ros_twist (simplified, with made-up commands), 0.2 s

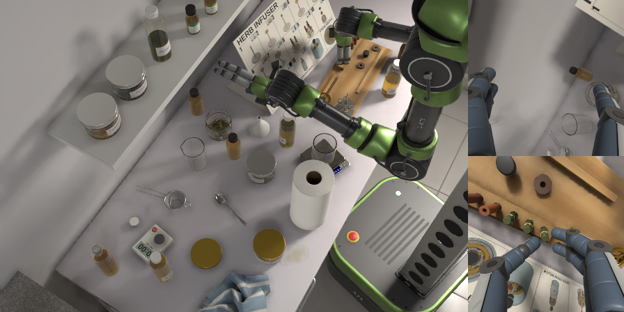R 513 -99 63, -8 1 -100, -76 64 7, 15, tips 0 -16 145, 12 16 147, -12 16 147. L 550 335 305, 92 14 -36, -27 -43 -86, 126, tips 0 75 145, 12 -74 147, -12 -74 147. Base. Camera -200 951 1588, 39 -30 -87, -68 -74 -5

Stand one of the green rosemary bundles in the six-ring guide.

right_twist: {linear: {x: 0.000, y: 0.000, z: 0.000}, angular: {x: 0.00, y: 0.00, z: 0.00}}
right_gripper: {position: 0.005}
right_thumb: {thumb_x: 0.000, thumb_y: 0.026, thumb_z: 0.000}
right_index: {index_x: 0.000, index_y: -0.024, index_z: 0.000}
right_middle: {middle_x: 0.000, middle_y: -0.024, middle_z: 0.000}
left_twist: {linear: {x: 0.000, y: 0.000, z: 0.000}, angular: {x: 0.00, y: 0.00, z: 0.00}}
left_gripper: {position: 0.126}
left_thumb: {thumb_x: 0.000, thumb_y: 0.000, thumb_z: 0.000}
left_index: {index_x: 0.000, index_y: 0.000, index_z: 0.000}
left_middle: {middle_x: 0.000, middle_y: 0.000, middle_z: 0.000}
cmd_vel: {linear: {x: 0.000, y: 0.000}, angular: {z: 0.00}}
